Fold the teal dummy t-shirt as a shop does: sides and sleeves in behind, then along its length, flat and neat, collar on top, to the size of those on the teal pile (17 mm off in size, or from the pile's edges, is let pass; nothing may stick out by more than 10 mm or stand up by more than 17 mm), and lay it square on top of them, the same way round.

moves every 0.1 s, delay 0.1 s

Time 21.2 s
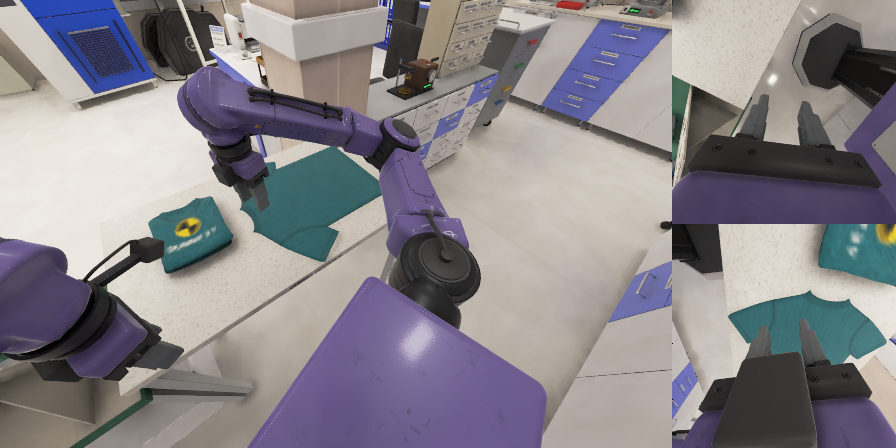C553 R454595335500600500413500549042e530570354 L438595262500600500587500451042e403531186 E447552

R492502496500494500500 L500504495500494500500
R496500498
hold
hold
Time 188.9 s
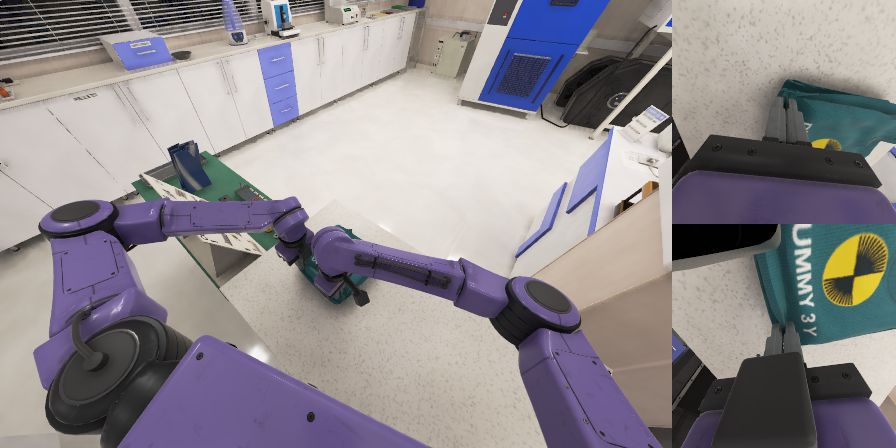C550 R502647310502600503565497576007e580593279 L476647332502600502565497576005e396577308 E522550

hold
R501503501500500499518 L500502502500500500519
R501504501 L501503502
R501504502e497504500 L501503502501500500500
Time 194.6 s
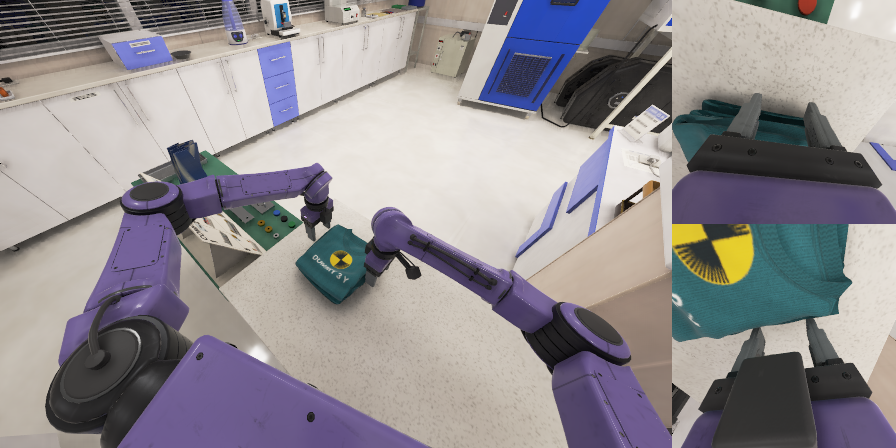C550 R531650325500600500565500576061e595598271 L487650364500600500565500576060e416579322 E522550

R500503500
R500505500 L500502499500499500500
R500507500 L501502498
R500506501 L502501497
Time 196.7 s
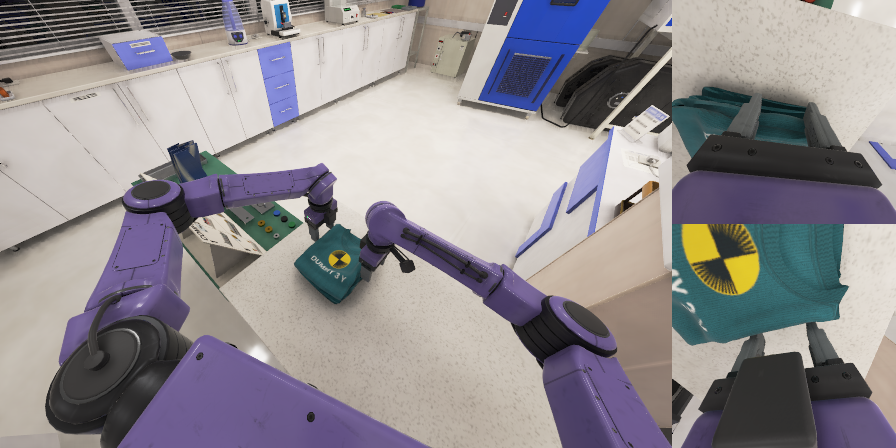C550 R528648328500600500565500576061e592597273 L490648361500600500565500576060e417579322 E522550

R502501499 L499500501
R504502497500501500500 L496501503
R507501494 L493500505499500499500
R509498492 L491498507
R508493493499500501500 L494492506499501500500
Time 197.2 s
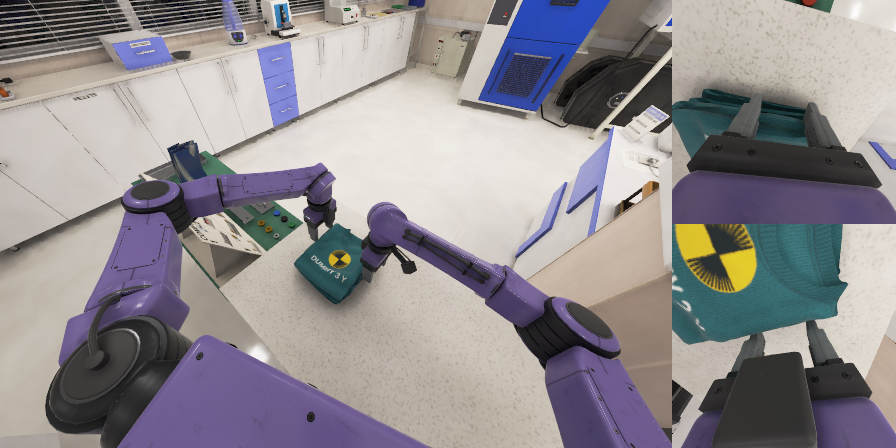C550 R530648327500600500565500576061e594597272 L489648363500600500565500576060e416579322 E522550

R506488497 L498487505
R503483501 L501482503
R502480504499500501500e500489504 L503480502499500501500
R502479506499500501500e499490504 L505480501
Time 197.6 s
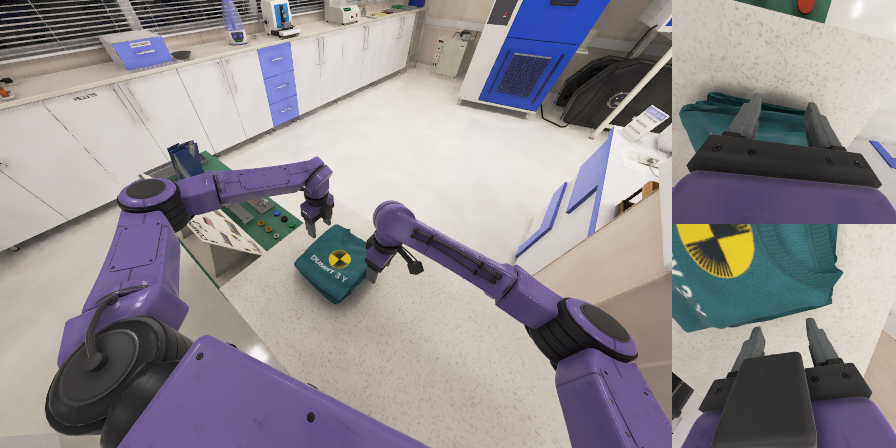C550 R532644326499600499565501576061e596594272 L488644364500600499565501576060e417576322 E522550

R502479507498500501500e498490504 L507480501499500501500
R501480510e494490506 L509481501499500501500
R499481512499500501500 L511481501498500502500
R497484514499500501500 L513483500
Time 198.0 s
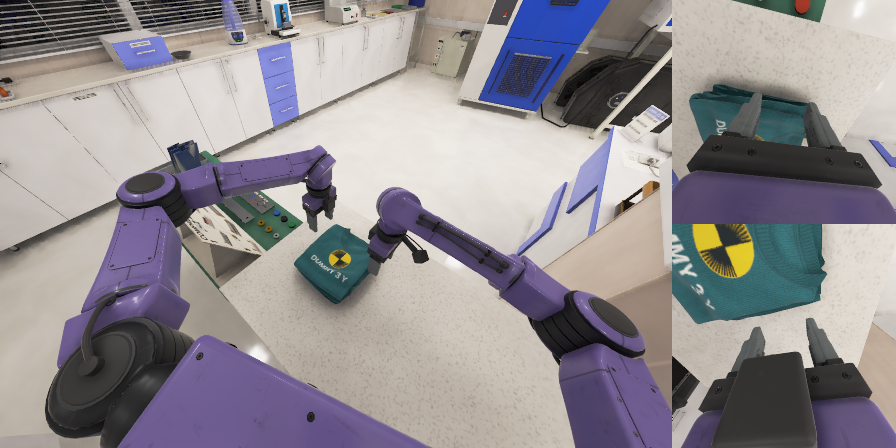C550 R532638328498600498565503576061e595591273 L490638365499600498565502576060e418574323 E522550

R497485516499500501500 L515485500
R497488517499500501500 L517488499499500501500
R497491517498500502500 L517491499499500501500
R496494518 L518494498498500502500
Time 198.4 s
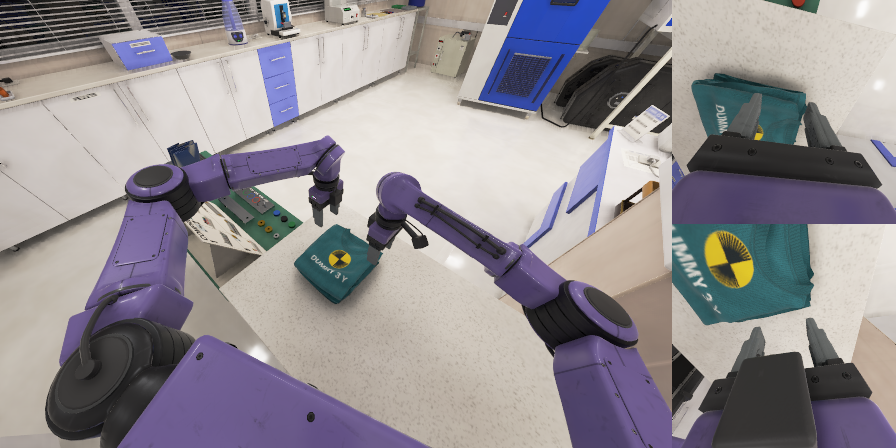C550 R531632334497600496565505576061e590587277 L496632365497600496565505576060e425571325 E522550

R496495518498500502500 L518495499
R496497518e482499507 L518497498498500501500
R497498516499500501500 L516498498499500501500
R497499513 L513499498499500501500
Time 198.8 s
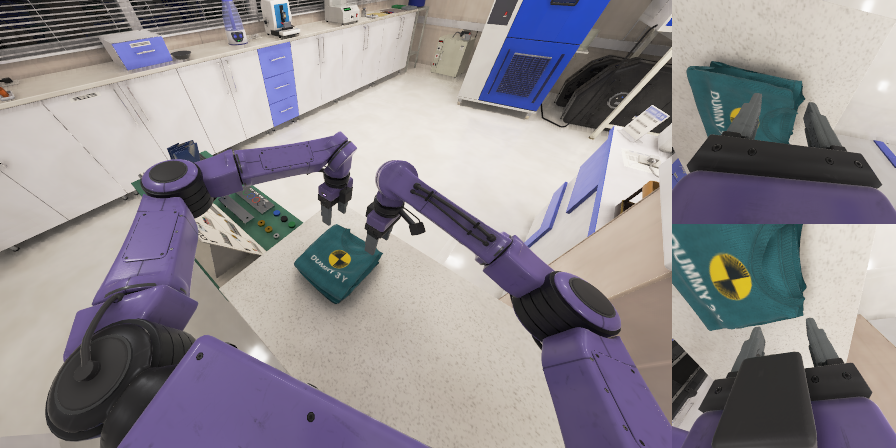C550 R530631340495600493565508576061e584586279 L501631364496600494565508575060e431570327 E522550

R497499509 L510499499
R498499505
hold
hold
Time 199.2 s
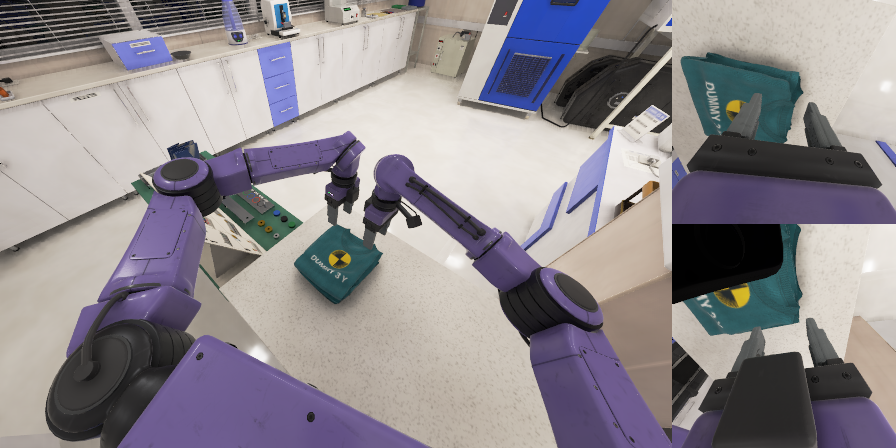C550 R529631343494600493565509576061e581586280 L505630364495600493565509575060e434570327 E522550

R500500500
L500500499
hold
R500502500 L501502500
R501505501 L501505501
R502509502 L502509501
R503514503501500500500 L503513502501499499500
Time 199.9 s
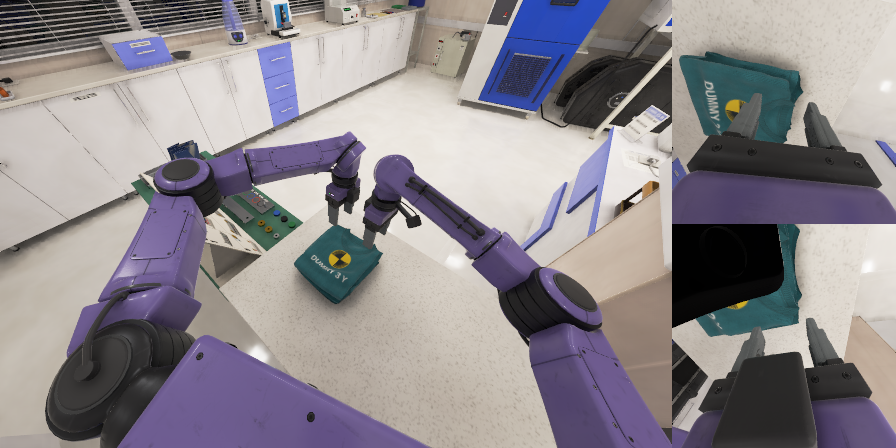C550 R529632344494600493565509576061e581586280 L505631364495600493565509575060e434571328 E522550

R503517504502500499500 L503517503
R503519503e499513498 L503519502502500499500
R503519503502500499500 L503520502502500499500
R502520502 L502520501
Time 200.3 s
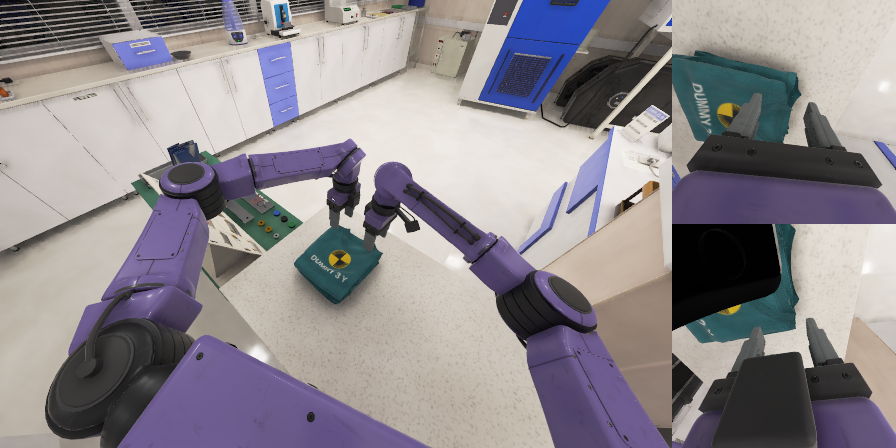C550 R530637345495600495565507576061e581590279 L506637365496600495565507576060e435574328 E522550

R501520502501500499500 L502520501
R501520501 L501519501
R500518501 L501518501
R500515500 L500514500
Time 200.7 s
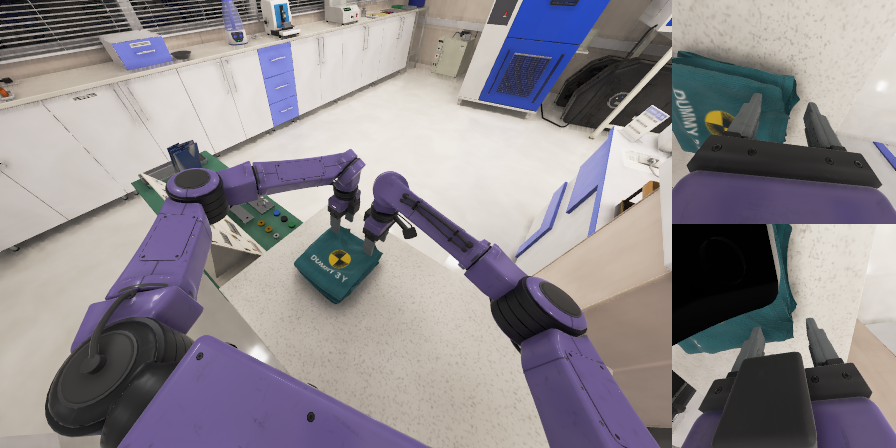C550 R530644346496600496565506576061e580593279 L506644365496600495565506576060e436577328 E522550

R500510500 L500510500e499510499
Re499506499 Le499507499
hold
hold
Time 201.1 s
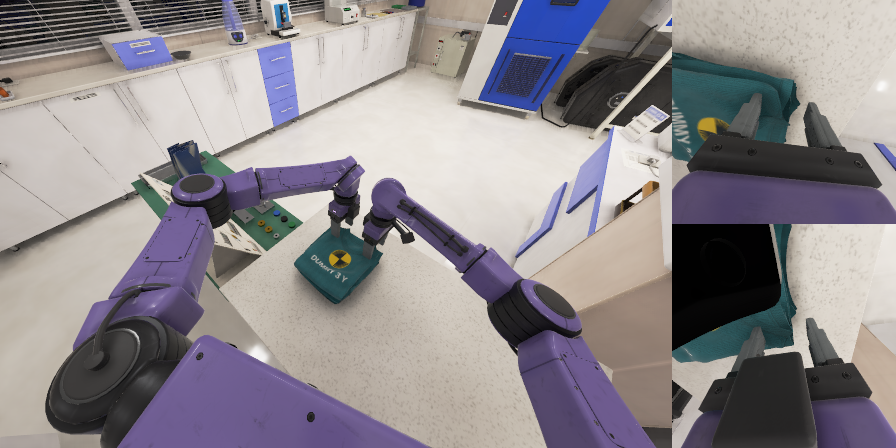C550 R530647346496600496565506576061e580594279 L506647365496600496565506576060e436579328 E522550

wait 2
L500500501
R501500501 L501500502
R502500502 L501500504
R502500504 L501500505
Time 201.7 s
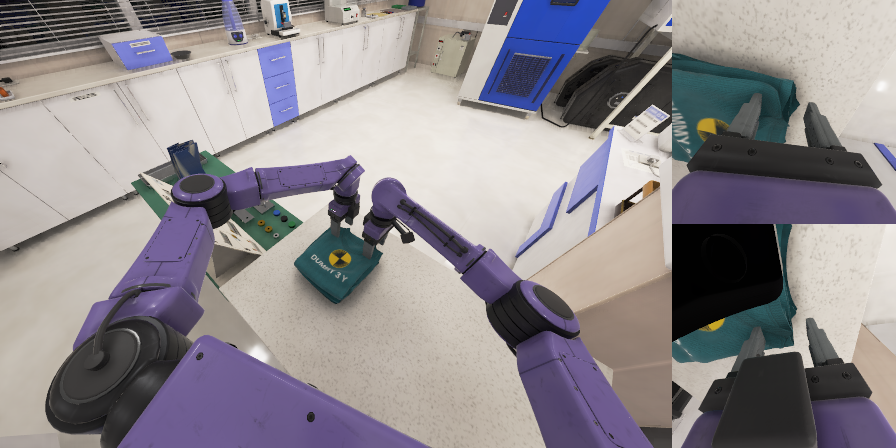C550 R531647346496600496565506576061e580594279 L507647366496600496565506576060e436579328 E522550

R502500504 L501500506
R502500504 L501500506
R502500503 L501500505501500499500
R502500503 L501500504
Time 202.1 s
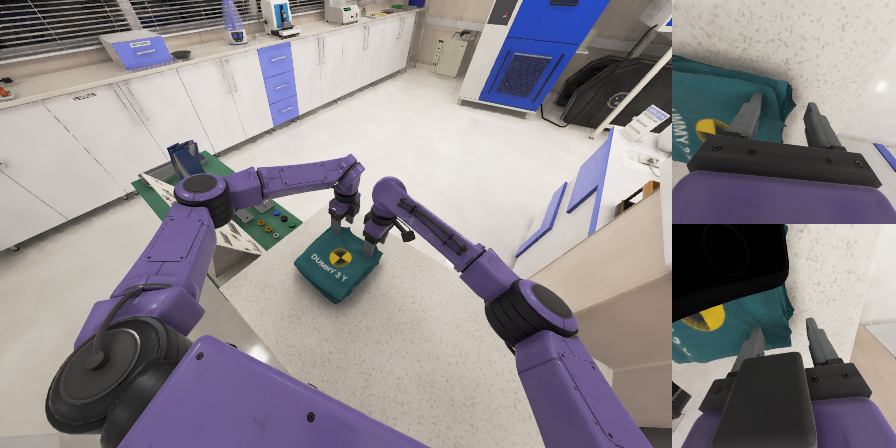C550 R531647347496600496565506576061e579594279 L507647368496600496565506576060e437579328 E522550

hold
hold
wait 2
R501500500 L501500501
R502500501 L501500502
